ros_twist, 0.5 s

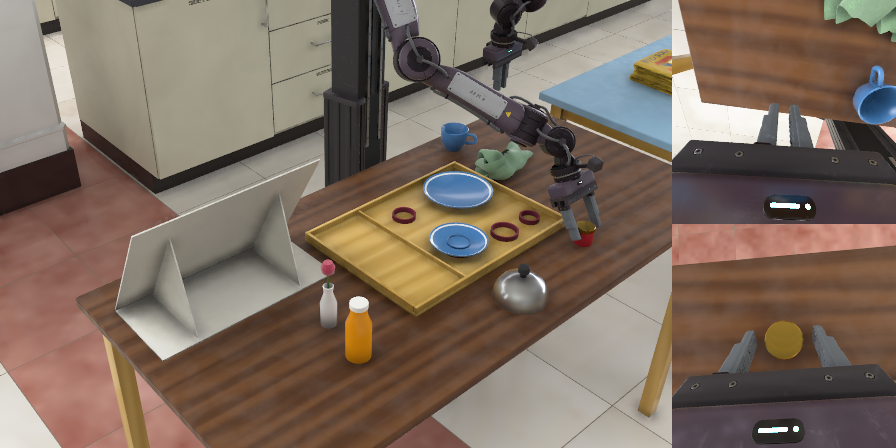R 613 -154 38, 51 -13 -85, -24 -97 0, 68. L 207 228 144, 0 8 -100, -23 -97 -8, 12. Base. Camera 1028 -1697 1062, -48 68 -56, 82 58 -1

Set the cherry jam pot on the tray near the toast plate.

right_twist: {linear: {x: 0.007, y: -0.001, z: -0.009}, angular: {x: 0.01, y: -0.01, z: 0.00}}
right_gripper: {position: 0.028}
left_twist: {linear: {x: 0.000, y: 0.000, z: 0.000}, angular: {x: 0.00, y: 0.00, z: 0.00}}
left_gripper: {position: 0.012}
cmd_vel: {linear: {x: 0.000, y: 0.000}, angular: {z: 0.000}}
